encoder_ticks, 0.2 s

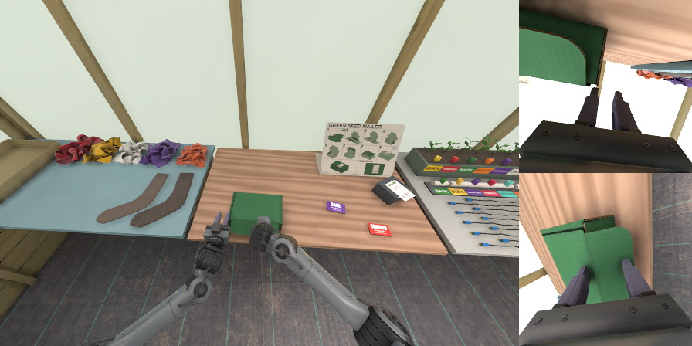R joints 36 9 -57 81 -16 -73 -16, 599 6 72, 59 -2 -81, -81 2 -59, 57. L joints 16 29 -54 90 37 -23 33, 623 184 98, 98 -2 -21, 2 100 0, 26. Torso joints 448. Base. Camera 240 4 800, 68 4 -74, 6 -100 0
2461,2153,1403,2967,1866,1215,1862,57,2232,2383,1437,3068,2474,1782,2428,26,448,0,0,2048

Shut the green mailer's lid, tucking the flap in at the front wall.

2454,2145,1415,2953,1855,1216,1858,56,2234,2376,1437,3054,2472,1788,2429,26,447,0,0,2048
